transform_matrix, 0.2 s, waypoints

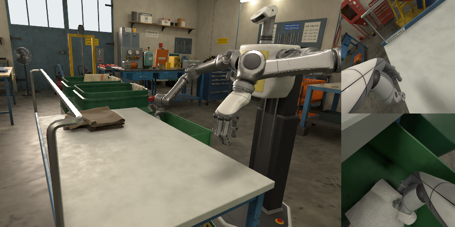R 476 -525 661, -13 56 -82, 18 -80 -57, 7, tips 17 41 133, 25 64 135, 6 66 135, -11 62 131. L 575 466 984, -25 -6 -97, -94 -24 25, 30, tips 15 -28 135, 24 -73 135, 7 -73 135, -11 -74 131. Base. Camera 993 1029 1236, -35 -90 -26, -94 35 4
right matrix: 0.975 0.183 -0.129 0.476 0.224 -0.799 0.559 -0.525 -0.001 -0.573 -0.819 0.661; gripper: 0.007; thumb: 0.017 0.041 0.133; index: 0.025 0.064 0.135; middle: 0.006 0.066 0.135; ring: -0.011 0.062 0.131
left matrix: 0.248 -0.937 -0.247 0.575 -0.969 -0.240 -0.062 0.466 -0.002 0.254 -0.967 0.984; gripper: 0.030; thumb: 0.015 -0.028 0.135; index: 0.024 -0.073 0.135; middle: 0.007 -0.073 0.135; ring: -0.011 -0.074 0.131
base: 0.000 0.000 0.000

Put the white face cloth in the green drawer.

right matrix: 0.975 0.190 -0.118 0.476 0.224 -0.818 0.530 -0.527 0.004 -0.543 -0.839 0.659; gripper: 0.000; thumb: 0.018 0.055 0.128; index: 0.024 0.055 0.132; middle: 0.006 0.063 0.134; ring: -0.011 0.061 0.131
left matrix: 0.248 -0.937 -0.247 0.575 -0.969 -0.240 -0.063 0.466 0.000 0.254 -0.967 0.984; gripper: 0.029; thumb: 0.015 -0.028 0.134; index: 0.025 -0.073 0.135; ring: -0.011 -0.074 0.132
